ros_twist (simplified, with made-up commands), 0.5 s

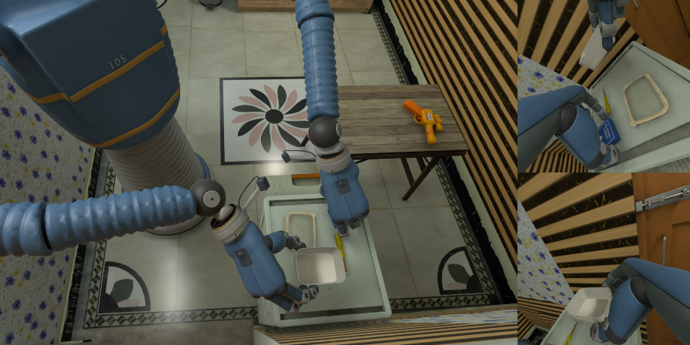R 921 -77 1091, 49 53 -70, 73 -68 0, 77, tips 28 22 198, 41 125 200, 10 123 199, -19 69 90. L 916 171 982, 20 29 -93, -83 56 0, 48, tips 37 -27 199, 40 -133 200, 9 -68 175, -18 -64 106. Camera 883 -264 1835, -27 38 -89, 76 65 5

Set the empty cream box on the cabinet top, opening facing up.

right_twist: {linear: {x: 0.008, y: 0.003, z: -0.015}, angular: {x: 0.00, y: 0.00, z: 0.00}}
right_gripper: {position: 0.062}
right_thumb: {thumb_x: 0.000, thumb_y: 0.000, thumb_z: 0.000}
right_index: {index_x: 0.000, index_y: 0.000, index_z: 0.000}
right_middle: {middle_x: 0.000, middle_y: 0.000, middle_z: 0.000}
right_ring: {ring_x: 0.000, ring_y: 0.000, ring_z: 0.000}
left_twist: {linear: {x: 0.000, y: 0.001, z: 0.017}, angular: {x: 0.00, y: 0.00, z: 0.00}}
left_gripper: {position: 0.057}
left_thumb: {thumb_x: -0.012, thumb_y: 0.004, thumb_z: -0.002}
left_index: {index_x: -0.020, index_y: 0.009, index_z: -0.001}
left_middle: {middle_x: 0.001, middle_y: -0.008, middle_z: -0.068}
left_ring: {ring_x: 0.000, ring_y: 0.000, ring_z: 0.000}
